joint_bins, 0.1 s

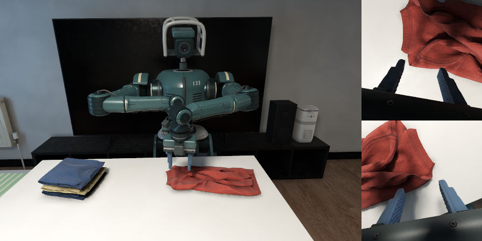R joints 92 25 -91 123 -98 92 -67, 354 -47 938, 17 -3 -98, -26 -96 -1, 60. L joints 95 5 -95 70 -78 90 57, 480 -33 945, -11 -1 -99, 14 99 -3, 58. Torso joints 363. Base. Camera 1196 -48 1373, -94 3 -33, 3 100 -1

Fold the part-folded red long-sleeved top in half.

128 127 127 129 126 128 122 138 127 123 127 123 127 128 128 135 128 128 128 128
